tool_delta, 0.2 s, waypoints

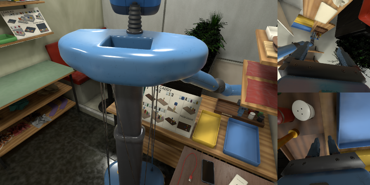R 816 846 981, -1 100 1, -44 0 -90, 30. L 141 566 1269, 84 53 -15, 18 0 98, 94. Base. Camera 915, 1 56 83, 100 -2 0

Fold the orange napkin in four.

R500500495500500500500 L496501498500500500500 B500500500
